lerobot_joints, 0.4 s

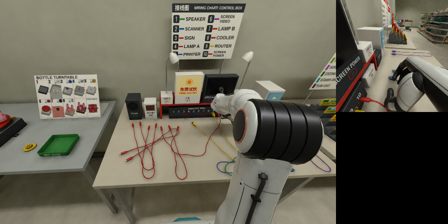R joints 16 15 107 -72 47 126, 666 -293 71, 53 -10 -84, -20 -98 -1, 16, tips 24 40 155, 25 93 157, 9 62 105, -14 57 94, -30 55 84. Torso joints 341. Base. Head -3 37. Camera 28 151 622, 80 -4 -60, -5 -100 0
{"j1.pos": 15.7, "j2.pos": 14.5, "j3.pos": 107.1, "j4.pos": -71.8, "j5.pos": 47.3, "j6.pos": 125.7, "grip.pos": 11, "thumb_x.pos": 24.2, "thumb_y.pos": 40.4, "thumb_z.pos": 155.0, "index_x.pos": 24.6, "index_y.pos": 93.0, "index_z.pos": 156.5, "middle_x.pos": 8.9, "middle_y.pos": 61.6, "middle_z.pos": 105.4, "ring_x.pos": -14.1, "ring_y.pos": 57.0, "ring_z.pos": 93.8, "little_x.pos": -30.0, "little_y.pos": 55.4, "little_z.pos": 84.4, "t1.pos": 340.8, "forward.pos": 0.0, "left.pos": 0.0, "turn_left.pos": 0.0, "pan.pos": -2.9, "tilt.pos": 36.9}

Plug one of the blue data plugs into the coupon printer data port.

{"j1.pos": 18.8, "j2.pos": 22.8, "j3.pos": 101.8, "j4.pos": -75.1, "j5.pos": 53.0, "j6.pos": 130.8, "grip.pos": 12, "thumb_x.pos": 24.3, "thumb_y.pos": 41.3, "thumb_z.pos": 155.0, "index_x.pos": 24.6, "index_y.pos": 92.0, "index_z.pos": 156.4, "middle_x.pos": 8.9, "middle_y.pos": 62.1, "middle_z.pos": 105.1, "ring_x.pos": -14.2, "ring_y.pos": 57.1, "ring_z.pos": 93.8, "little_x.pos": -29.6, "little_y.pos": 55.3, "little_z.pos": 84.4, "t1.pos": 340.9, "forward.pos": -0.1, "left.pos": 0.0, "turn_left.pos": 0.0, "pan.pos": -2.9, "tilt.pos": 36.9}
